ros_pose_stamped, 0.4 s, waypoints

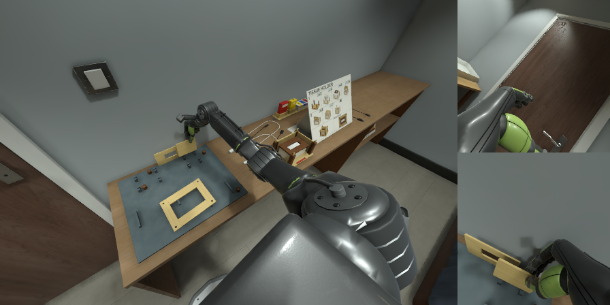R 662 -293 115, 2 24 -97, 100 -9 0, 0, tips 15 39 124, 24 53 126, 7 54 126, -10 40 58, -22 40 53. L 255 437 388, 90 -44 0, -42 -85 -33, 96, tips 15 12 123, 21 -106 124, 4 -106 125, -13 -107 122, -28 -104 102. Base. Head -40 45. Camera 83 -52 632, 54 -45 -71, -64 -77 0
right_pose: {position: {x: 0.6621, y: -0.2925, z: 0.1151}, orientation: {x: -0.734, y: -0.669, z: -0.089, w: 0.082}}
right_gripper: {position: 0.0000}
right_thumb: {thumb_x: 0.0151, thumb_y: 0.0393, thumb_z: 0.1245}
right_index: {index_x: 0.0239, index_y: 0.0532, index_z: 0.1261}
right_middle: {middle_x: 0.0065, middle_y: 0.0536, middle_z: 0.1256}
right_ring: {ring_x: -0.0099, ring_y: 0.0403, ring_z: 0.0585}
right_little: {little_x: -0.0215, little_y: 0.0402, little_z: 0.0533}
left_pose: {position: {x: 0.2553, y: 0.4369, z: 0.3877}, orientation: {x: 0.653, y: -0.272, z: 0.706, w: 0.044}}
left_gripper: {position: 0.0960}
left_thumb: {thumb_x: 0.0150, thumb_y: 0.0120, thumb_z: 0.1231}
left_index: {index_x: 0.0211, index_y: -0.1056, index_z: 0.1242}
left_middle: {middle_x: 0.0040, middle_y: -0.1062, middle_z: 0.1253}
left_ring: {ring_x: -0.0126, ring_y: -0.1069, ring_z: 0.1215}
left_little: {little_x: -0.0281, little_y: -0.1044, little_z: 0.1022}
base: {forward: 0.0000, left: 0.0000, turn_left: 0.000}
head: {pan: -0.699, tilt: 0.792}

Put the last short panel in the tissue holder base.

right_pose: {position: {x: 0.6609, y: -0.2941, z: 0.1181}, orientation: {x: -0.734, y: -0.669, z: -0.089, w: 0.083}}
right_thumb: {thumb_x: 0.0169, thumb_y: 0.0545, thumb_z: 0.1193}
right_index: {index_x: 0.0217, index_y: 0.0450, index_z: 0.1231}
right_middle: {middle_x: 0.0057, middle_y: 0.0470, middle_z: 0.1226}
right_ring: {ring_x: -0.0099, ring_y: 0.0415, ring_z: 0.0561}
right_little: {little_x: -0.0216, little_y: 0.0415, little_z: 0.0510}
left_pose: {position: {x: 0.2554, y: 0.4369, z: 0.3877}, orientation: {x: 0.653, y: -0.272, z: 0.706, w: 0.044}}
base: {forward: -0.0001, left: -0.0001, turn_left: 0.000}
head: {pan: -0.697, tilt: 0.792}
